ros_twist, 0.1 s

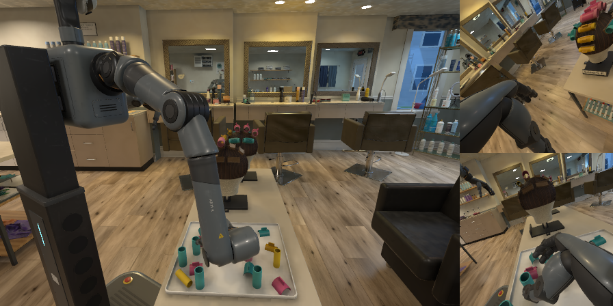R 104 -471 91, -10 80 -59, 99 14 1, 54, tips 17 11 123, 27 82 124, 6 82 125, -13 40 67. L 506 128 333, 0 0 -100, -100 0 0, 96, tips 17 13 122, 29 -106 123, 6 -107 125, -18 -107 121. Base. Camera -381 -857 568, 82 49 -30, 51 -86 -1

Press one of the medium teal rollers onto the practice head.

right_twist: {linear: {x: -0.007, y: 0.001, z: -0.012}, angular: {x: 0.00, y: 0.04, z: -0.04}}
right_gripper: {position: 0.054}
right_thumb: {thumb_x: 0.000, thumb_y: 0.000, thumb_z: 0.000}
right_index: {index_x: 0.000, index_y: 0.000, index_z: 0.000}
right_middle: {middle_x: 0.000, middle_y: 0.000, middle_z: 0.000}
right_ring: {ring_x: 0.000, ring_y: 0.000, ring_z: 0.000}
left_twist: {linear: {x: 0.000, y: 0.000, z: 0.000}, angular: {x: 0.00, y: 0.00, z: 0.00}}
left_gripper: {position: 0.096}
left_thumb: {thumb_x: 0.000, thumb_y: 0.000, thumb_z: 0.000}
left_index: {index_x: 0.000, index_y: 0.000, index_z: 0.000}
left_middle: {middle_x: 0.000, middle_y: 0.000, middle_z: 0.000}
left_ring: {ring_x: 0.000, ring_y: 0.000, ring_z: 0.000}
cmd_vel: {linear: {x: 0.000, y: 0.000}, angular: {z: 0.00}}
